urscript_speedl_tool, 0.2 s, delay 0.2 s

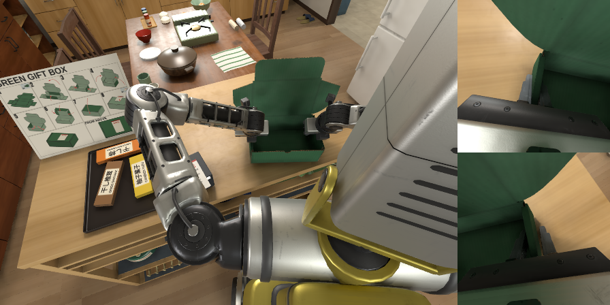R 282 628 530, 0 88 48, 100 0 -1, 25. L 47 628 536, 1 85 53, 100 0 -1, 9. Base. Camera 662, -4 81 58, 100 5 0

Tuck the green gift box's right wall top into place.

speedl(in_tool([-0.004, 0.012, 0.013, -0.31, -0.02, -0.17]), a=5) # right
rq_move(197) # right
speedl(in_tool([0.000, 0.000, 0.000, 0.00, 0.00, 0.00]), a=5) # left
rq_move(255) # left
set_base([0.000, 0.000, 0.00])
